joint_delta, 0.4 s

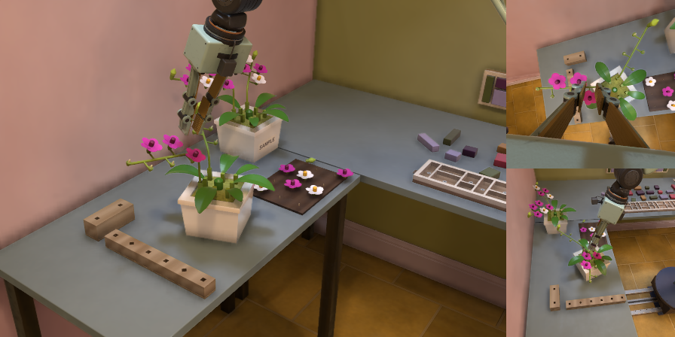R joints -5 35 92 8 34 19, 949 107 319, 32 11 -94, -31 -93 -21, 25. Torso joints 160. Camera 65 1077 921, 51 -71 -49, -81 -59 1

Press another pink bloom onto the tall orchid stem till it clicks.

R565510510502532434500
